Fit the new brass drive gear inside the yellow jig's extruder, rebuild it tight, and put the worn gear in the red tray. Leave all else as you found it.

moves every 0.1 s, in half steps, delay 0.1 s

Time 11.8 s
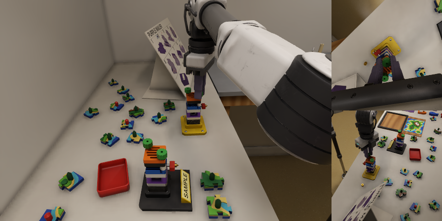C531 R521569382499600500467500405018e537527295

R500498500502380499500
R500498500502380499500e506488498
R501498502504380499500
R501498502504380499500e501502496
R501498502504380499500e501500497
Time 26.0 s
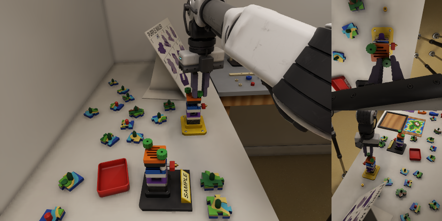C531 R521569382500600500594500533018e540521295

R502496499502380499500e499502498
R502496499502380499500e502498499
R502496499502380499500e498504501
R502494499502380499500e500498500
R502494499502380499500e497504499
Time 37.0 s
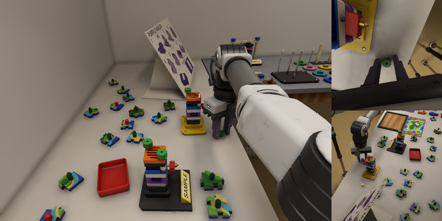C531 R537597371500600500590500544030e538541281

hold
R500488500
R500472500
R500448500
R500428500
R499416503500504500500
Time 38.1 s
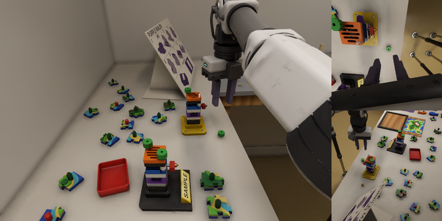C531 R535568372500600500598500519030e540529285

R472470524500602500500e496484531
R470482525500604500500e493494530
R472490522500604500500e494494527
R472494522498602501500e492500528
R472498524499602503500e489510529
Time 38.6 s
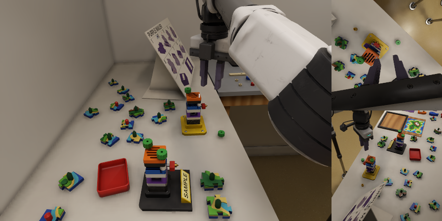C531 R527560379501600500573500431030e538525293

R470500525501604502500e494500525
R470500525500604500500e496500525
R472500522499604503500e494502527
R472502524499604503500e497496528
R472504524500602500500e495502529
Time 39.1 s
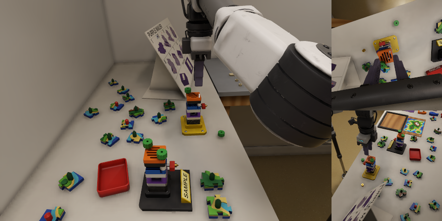C531 R519559385500600500485500401030e536526301

R477510518500588500500
R482520515501570502500
R489530510501542502500
R495536504500516500500
R500532500
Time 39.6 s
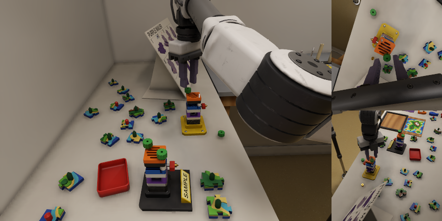C531 R514564390500600500424500435030e534530306

R500522500
R500510500
hold
hold
R500500500500498500470
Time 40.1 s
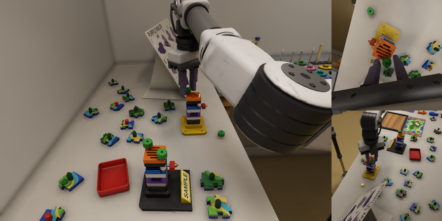C531 R514569390500600500423500436030e534533305

R500500500500496500500
R500500500500494500500
R500500500500486500500
R500500500500446500500
R500498500500404500500
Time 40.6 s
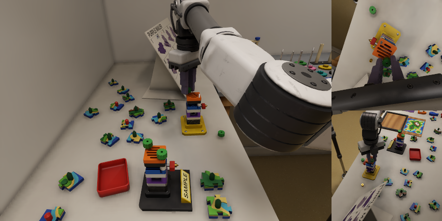C531 R514569390500600500431500428018e534532305

R500498500502384499500
R500498500502382499500
R500498500500380500500
R500498500502380499500
R500498500502380499500
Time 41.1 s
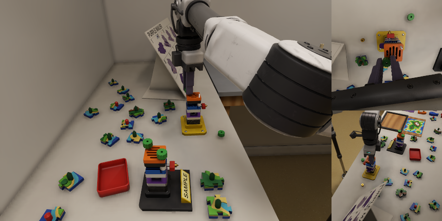C531 R514569390500600500531500405018e536526304

R500498500502380499500
R500498500502380499500
R500496500502380499500e503494497
R500496500502380499500
R500496500503380501500e499506496
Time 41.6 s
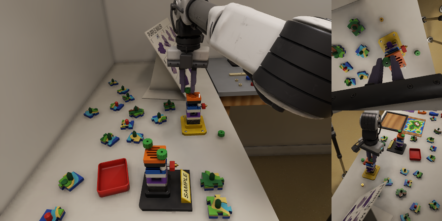C531 R513569390500600499599500486018e538520304

R500496500503380501500
R500496500502382499500e499502498
R500496500502380499500e497504499
R502496499502380499500e499500498
R502496499502380499500e499502498
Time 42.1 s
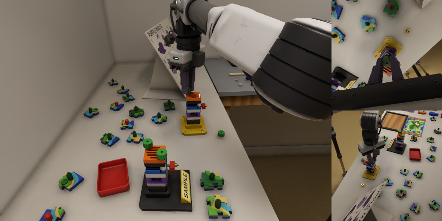C531 R513569390500600499555501583018e538521304

R502496499502380499500
R502496499502380499500e499504498
R502494499502380499500
R502494499502382499500e501498497
R503494501502380499500e497504499
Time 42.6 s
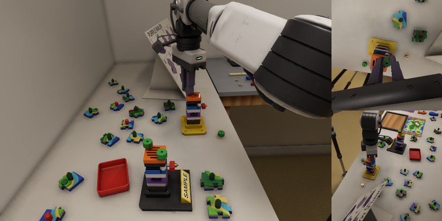C531 R513569390500600499449501586018e538520304

R501494502502380499500
R501494502503388501500
R501494502503430501500
hold
hold
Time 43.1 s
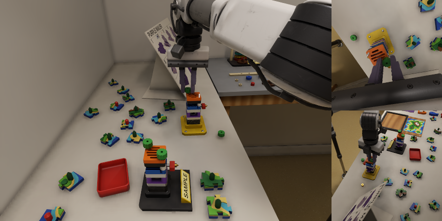C531 R513568390500600499401500517018e539517304

R501494502503500501500
hold
hold
R500500500500500500500
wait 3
R500496500500506500510
R501494502500518500508
R501494502501556502500
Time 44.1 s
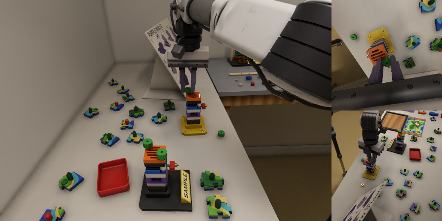C531 R513568390500600499402500518018e539517304

R501494502501598502500
R501494502500618500500
R500502500500620500500
R499504498498618501500
R499500498498618501500
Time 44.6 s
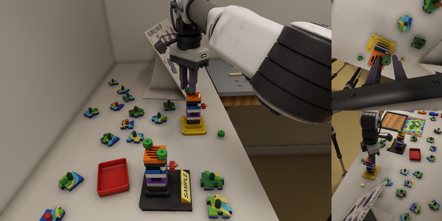C531 R514568390500600500448500585026e537523304

R500500500500620500500e489532504
R500502500500620500500
R500502500499620503500
R500500500499620503500e500500500
R500500500500620500500
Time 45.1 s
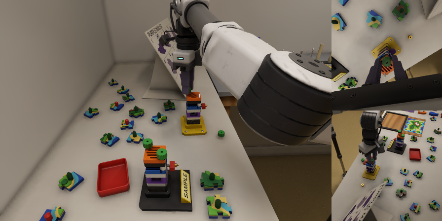C531 R513568390500600500554500584026e534530305

R500500500500620500500
R500500500498620501500e502492499
R500500500498620501500
R500500500500618500500
R500502500500618500500e502496499
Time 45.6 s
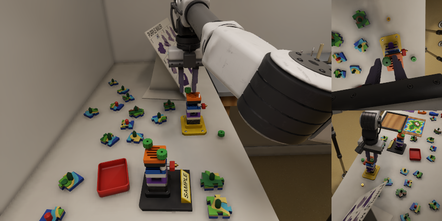C531 R514568390500600500599500488026e534530305

R499502498498620501500
R502498499499620503500
R500500500500620500500e501496497
R500502500498620501500e503490497
R500500500498620501500
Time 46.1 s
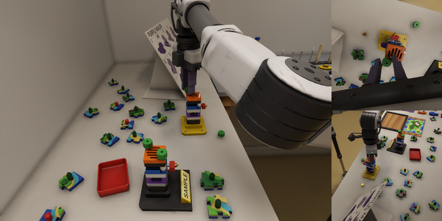C531 R514568390500600500532500405026e534530305

R501500502500620500500e500500500
R498502501500620500500e503490497
R499500498499612503500
R500500500498570501500
R500500500500524500500
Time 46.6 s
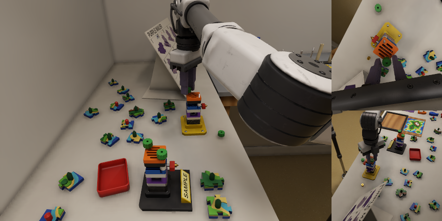C531 R513568390500600500430500428026e534530305

hold
R500500500500500500500
hold
hold
R502500499500494500474
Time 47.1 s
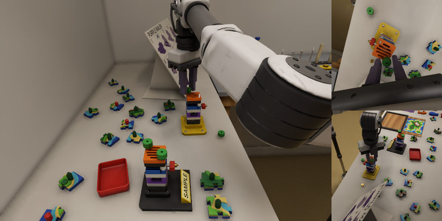C531 R513568390500600500423500436026e534531305

R501500497500482500500
R499500498500444500500
R500498500502404499500
R498498501502384499500
R498498501502380499500
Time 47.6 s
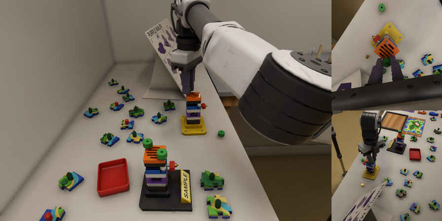C531 R514569390500600500454500411018e535528304

R498498501502380499500
R500498500502380499500
R500498500502380499500
R500498500502380499500e506488498
R499496498502380499500
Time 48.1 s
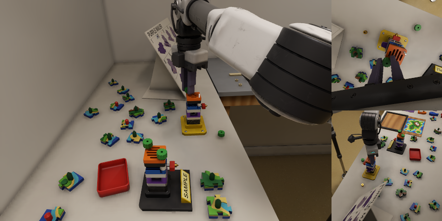C531 R514568390500600500560500420018e537521304

R499496498502380499500e500500500
R499496498502380499500e497506499
R499496498502380499500e500498500
R501496497502380499500e498502501
R501496497502380499500
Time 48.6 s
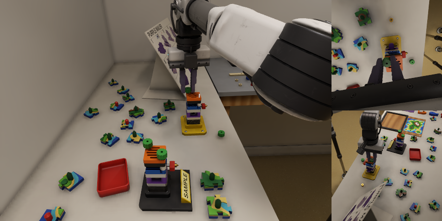C531 R513568390500600500598500520018e538521304

R501496497502382499500e500498500
R502496499501380497500e501498502
R502496499501380497500e501500502
R502496499502380499500e500502500
R502494499502380499500e502496499
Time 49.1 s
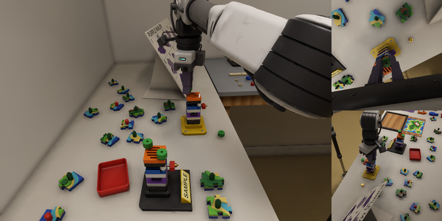C531 R513568390500600500525500597018e538520304

R502494499502380499500e497504499
R502494499502382499500
R503494501502382499500e499502498
R503494501502380499500e499504498
R503494501504388499500
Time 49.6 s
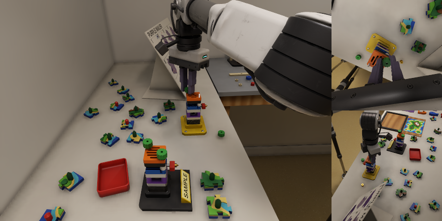C531 R513568390500600499424500565018e538520304

R501494502502430499500
R501494502502474499500
hold
hold
R500500500500500500500
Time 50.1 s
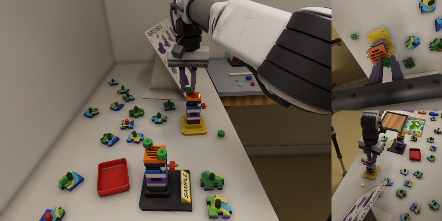C531 R513568390500600500401500516018e539518304

hold
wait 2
R501496502500506500510
R501494502501518502508
R501494502501558502500
R501494502501598502500
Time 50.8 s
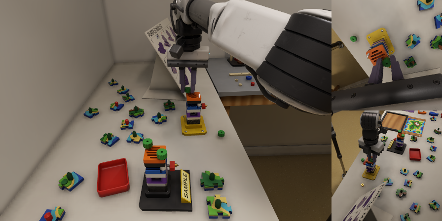C531 R513568390500600500404500527019e539519304

R500498500500616500500
R499502498498620501500
R500502500498620501500
R500502500501620502500e489532504
R500502500500620500500
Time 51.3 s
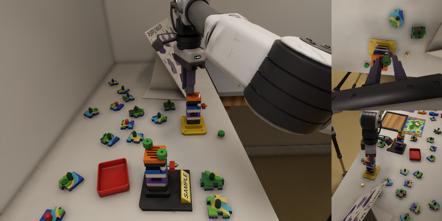C531 R514568390500600500479500598026e536525304

R499500498498618501500
R500500500499618503500e500498500
R500500500501620502500
R500500500500620500500
R500502500498620501500e501496502
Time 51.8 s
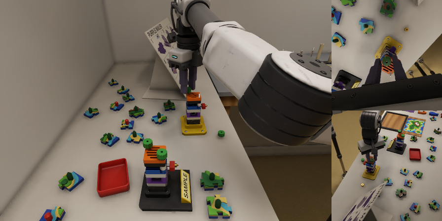C531 R514568390500600500579500562026e534529305

R500502500498620501500
R502498499498620501500
R500500500500620500500e502494499
R498502501500620500500
R500500500498618501500e499504503
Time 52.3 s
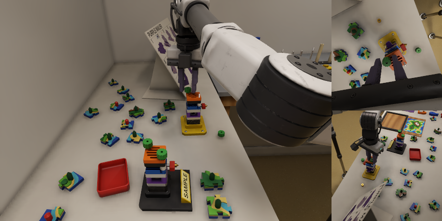C531 R513568390500600500590500456026e534530305

R500500500498620501500e502494499
R500500500500620500500e503490497
R500500500500620500500
R500502500501620502500e500500500
R500502500499620503500e502494499
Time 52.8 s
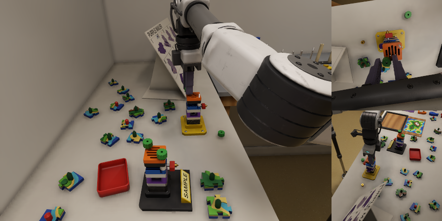C531 R514568390500600500499500400026e534530305

R500498500498618501500
R500500500498610501500
R500502500500570500500
R500500500500526500500
R500498500
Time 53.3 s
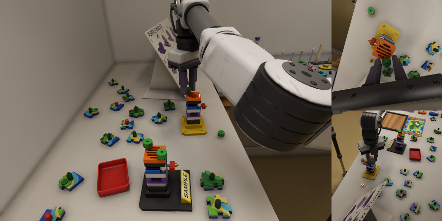C531 R514568390500600500423500436026e534532305

hold
R500500500500498500474
R500500500500494500500
R500500500500484500500
R500500500500444500500
R500500500500404500500
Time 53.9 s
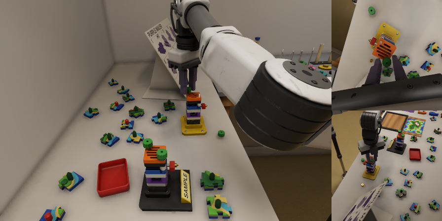C531 R514568390500600500427500432026e534532305

R500500500502384499500
R500500500502380499500
R500500500502380499500
R500498500502380499500
R500498500502380499500
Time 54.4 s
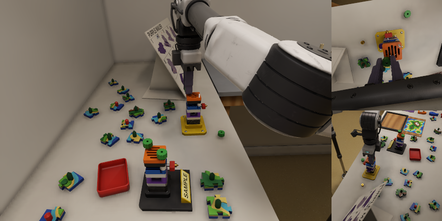C531 R513568390500600500520500402018e536526304

R500498500502380499500
R500498500502382499500e506486498
R500498500502382499500e503494497
R500498500502380499500e501498497
R500498500502380499500e499502498
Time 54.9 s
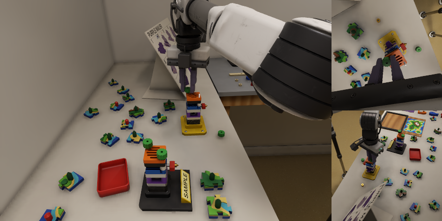C531 R513568390500600499597500475018e538520304

R500498500502380499500e501496497
R500498500502380499500e499502498
R500496500502380499500
R500496500502380499500e499504498
R500496500502380499500e499504496
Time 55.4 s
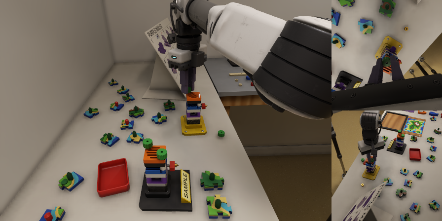C531 R513568390500600499565500576018e538520304

R500496500502380499500e497504499
R500496500502380499500e499500498
R500496500502380499500e502496499
R500496500502380499500e499502498
R500496500502380499500
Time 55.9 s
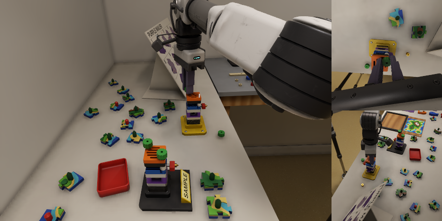C531 R513568390500600500459501591018e538520304

R500496500502380499500e510478499
R500496500500388500500
R500496500500430500500
hold
R500496500500496500500
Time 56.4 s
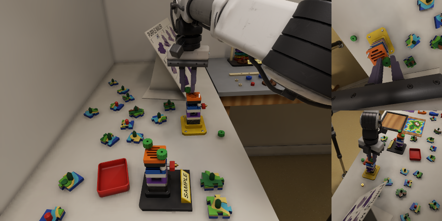C531 R513568390500600500402500518018e540516304

hold
hold
R500496500500506500510
R500496500500518500508
R500496500501556502500
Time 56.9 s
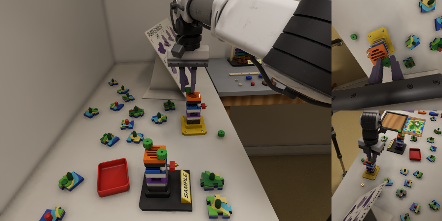C531 R513568390500600500402500518018e540516304

R500496500501596502500
R500496500500616500500
R500500500498620501500e485536501
R500502500499620503500
R502502499499620503500
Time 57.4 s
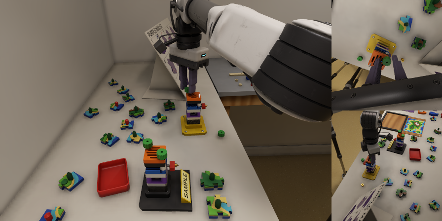C531 R513567390500600500447500585026e537522304

R502502499498620501500
R500502500498620501500
R498500501500620500500
R500500500500618500500e498506501
R500500500498618501500
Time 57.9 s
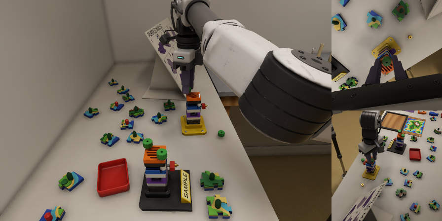C531 R514568390500600500554500584026e535529305

R500500500498620501500
R500502500500620500500e501496497
R500502500500620500500
R500500500498620501500
R500500500498620501500e500500500
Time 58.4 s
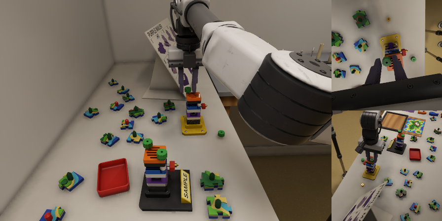C531 R514568390500600500599500488026e534530305

R500500500500620500500e505486496
R500500500500620500500
R500500500501618502500e500498500
R500502500499618503500e501494497
R500500500498620501500
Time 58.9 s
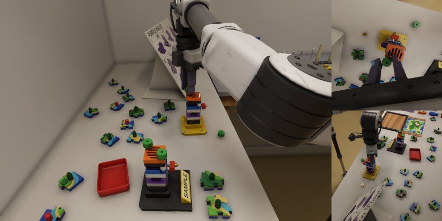C531 R513568390500600500533500405026e534530305

R500500500498620501500e500502500
R500500500500620500500e503492497
R502500499498612501500
R500500500498570501500
R498502501500526500500
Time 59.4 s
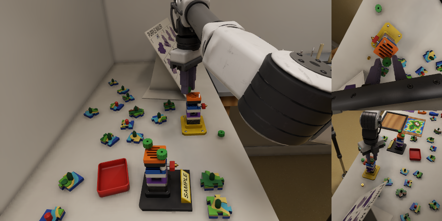C531 R514568390500600500431500428026e534530305

hold
hold
R500500500500494500474
R500500500500482500500
R502500499500442500500
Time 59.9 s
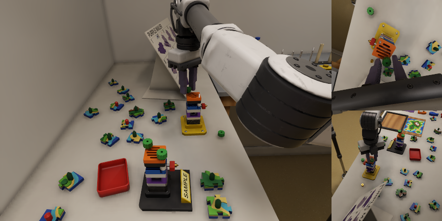C531 R513568390500600500424500435026e534531305

R502498499500402500500
R500498500502386499500
R500498500502382499500
R500498500502380499500
R500498500502380499500
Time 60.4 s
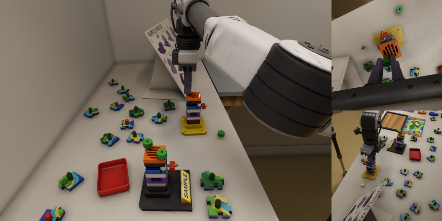C531 R513568390500600500497500400018e536525304

R500498500502380499500
R500498500502380499500e506488498
R500496500502380499500
R500496500504380499500e501500496
R500496500503380501500e499504496
